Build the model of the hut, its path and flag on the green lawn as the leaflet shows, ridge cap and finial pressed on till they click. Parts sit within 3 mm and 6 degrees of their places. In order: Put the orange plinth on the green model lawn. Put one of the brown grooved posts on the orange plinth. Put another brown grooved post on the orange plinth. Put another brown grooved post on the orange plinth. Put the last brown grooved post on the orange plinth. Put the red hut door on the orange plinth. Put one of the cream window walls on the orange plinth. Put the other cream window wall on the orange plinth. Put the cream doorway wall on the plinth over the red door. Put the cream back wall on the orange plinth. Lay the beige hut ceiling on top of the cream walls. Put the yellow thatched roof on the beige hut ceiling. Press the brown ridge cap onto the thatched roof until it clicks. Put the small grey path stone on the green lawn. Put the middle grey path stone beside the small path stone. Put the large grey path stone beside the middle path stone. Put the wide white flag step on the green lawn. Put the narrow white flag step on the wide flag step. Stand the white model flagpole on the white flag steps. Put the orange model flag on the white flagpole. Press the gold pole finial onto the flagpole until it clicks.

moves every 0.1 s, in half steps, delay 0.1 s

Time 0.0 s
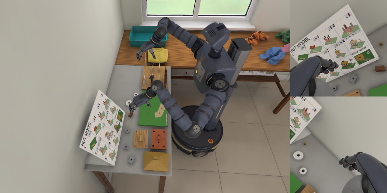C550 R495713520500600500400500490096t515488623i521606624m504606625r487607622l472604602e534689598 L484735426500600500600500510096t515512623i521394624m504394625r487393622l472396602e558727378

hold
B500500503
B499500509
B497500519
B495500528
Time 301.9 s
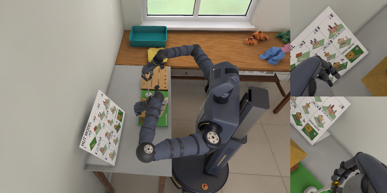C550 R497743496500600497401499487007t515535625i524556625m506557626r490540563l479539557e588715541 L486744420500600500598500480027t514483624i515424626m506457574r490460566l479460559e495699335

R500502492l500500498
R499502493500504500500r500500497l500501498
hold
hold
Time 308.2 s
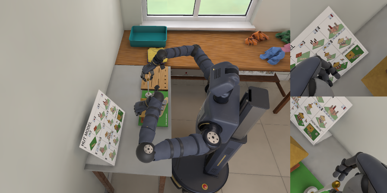C550 R497743496500600497402499481023t515528624i524566626m507566625r491540564l478539557e588715542 L485744420500600500598500480027t514483624i515424626m506457574r490460566l479460559e495699335

Rl500500502
Rr500500501
R500498500
R500486500
R501474499
R507466499
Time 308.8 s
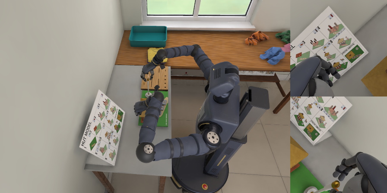C550 R497741496500600497402499481023t515528624i523566626m507566625r490540566l478539559e588714541 L485744420500600500598500480027t514483624i515424626m506457574r490460566l479460559e495699335

R517460500t500496500i500504500m500504500
R535454505t500487500i500513500m500512500e524476505
R552450505t500487500m500512500
R564452505
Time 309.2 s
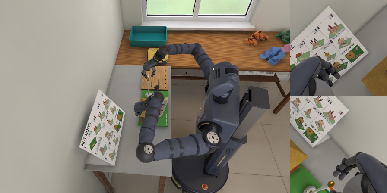C550 R502732497500600497402499482039t515520624i524574626m507574625r490540566l478539559e592710542 L485744420500600500598500480027t514483624i515424626m506457574r490460566l479460559e495699335

R568454506
R566456508i500501500
R566458508
R565458506
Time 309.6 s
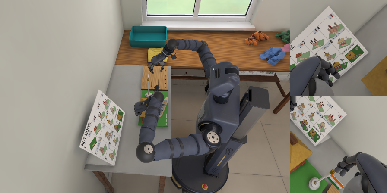C550 R515723498499600497402499482050t515514624i524579626m507579625r490540566l478539559e601709544 L486744420500600500598500480027t514483624i515424626m506457574r490460566l479460559e495699335

R558462505
R542472503
R528482503
R513492502
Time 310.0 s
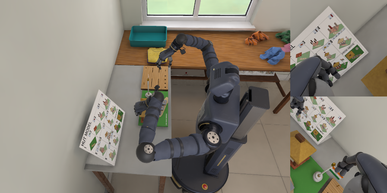C550 R528715499499600497402499482050t515514624i524579626m507579625r490540566l478539559e609708544 L486744420500600500598500480027t514483624i515424626m506457574r490460566l479460559e495699335

R504498501
hold
hold
hold
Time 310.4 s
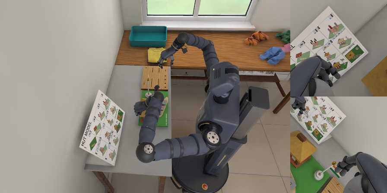C550 R530714499500600497402499481050t515514624i524579626m507579625r490540566l478539559e610708544 L485744420500600500598500480027t514483624i515424626m506457574r490460566l479460559e495699335

hold
hold
hold
hold
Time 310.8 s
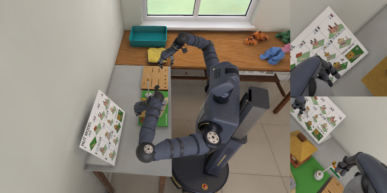C550 R530714499500600497402499481050t515514624i524579626m507579625r490540566l478539559e610708544 L486744420500600500598500480027t514483624i515424626m506457574r490460566l479460559e495699335

hold
hold
hold
hold
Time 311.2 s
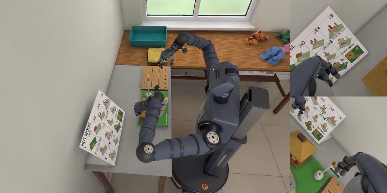C550 R530714499500600497402499481050t515514624i524579626m507579625r490540566l478539559e610708544 L486744420500600500598500480027t514483624i515424626m506457574r490460566l479460559e495699335

done
